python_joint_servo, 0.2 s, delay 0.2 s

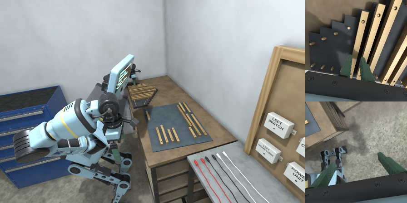R joints 66 137 1 111 144 -105 15, 272 -418 284, 0 0 -100, 0 -100 0, 110. L joints 105 110 -62 70 94 -101 -25, 225 781 59, 1 0 -100, 22 -98 1, 21. Torso joints 276. Base. Camera 429 -890 759, -1 87 -50, 100 -4 -8
right.servo_j([1.147, 2.399, 0.016, 1.933, 2.506, -1.832, 0.263])
right.gripper.move(0.110)
left.servo_j([1.839, 1.925, -1.079, 1.227, 1.634, -1.765, -0.444])
left.gripper.move(0.021)
torso.move(0.276)
base.move(0.000, 0.000, 0.000)

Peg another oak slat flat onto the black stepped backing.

right.servo_j([1.148, 2.402, 0.020, 1.924, 2.509, -1.838, 0.260])
left.servo_j([1.824, 2.013, -1.041, 1.563, 1.729, -1.766, -0.330])
torso.move(0.273)
